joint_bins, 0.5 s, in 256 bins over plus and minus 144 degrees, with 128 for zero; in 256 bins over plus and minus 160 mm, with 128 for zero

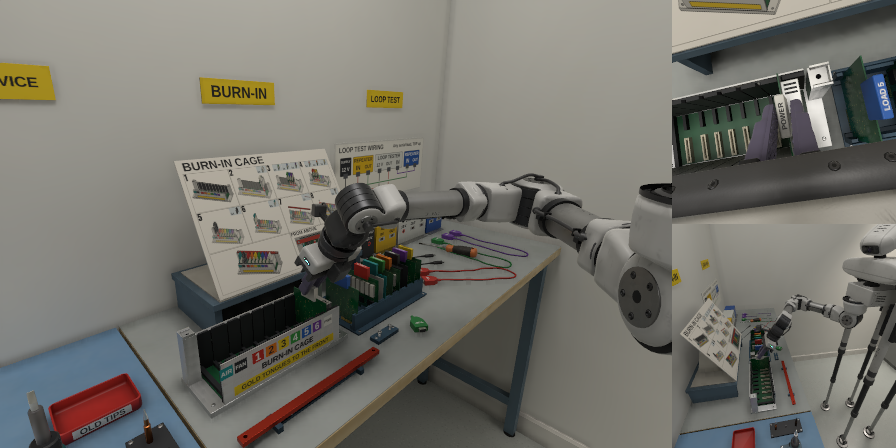R joints 54 91 -86 123 -119 81 71, 770 47 980, 57 -1 -82, -2 -100 0, 15. Torso joints 655. Base. Camera 272 482 1311, 67 -68 -29, -71 -70 1

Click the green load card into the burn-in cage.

132 131 134 127 135 129 123 36 128 128 128 128
